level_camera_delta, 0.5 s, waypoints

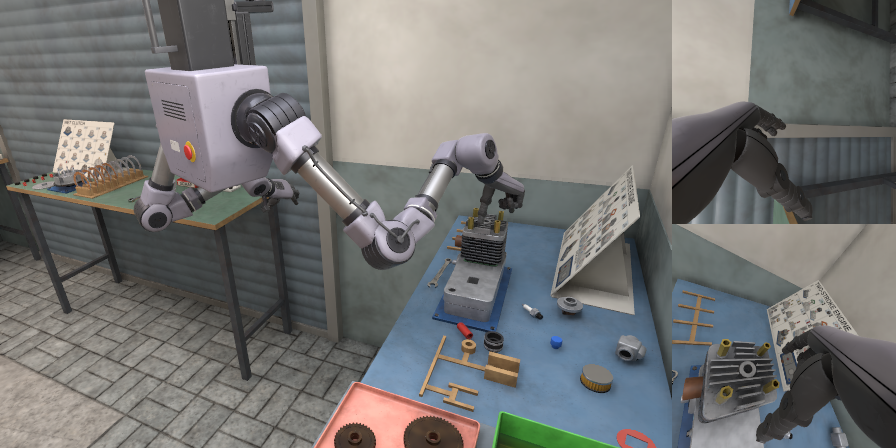R 401 481 1051, 0 100 1, 91 0 42, 71, tips 15 -11 123, 26 105 124, 5 43 75, -11 40 66, -27 37 59. L -237 597 1494, -24 74 63, -90 8 -44, 96, tips 15 12 123, 26 -105 124, 5 -106 125, -16 -106 122, -40 -102 103. Base. Camera 707, -2 42 91, 100 6 0

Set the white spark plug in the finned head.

R515507469492510493477t500517502i498484501m500501499r500500499l500500500 B500500500
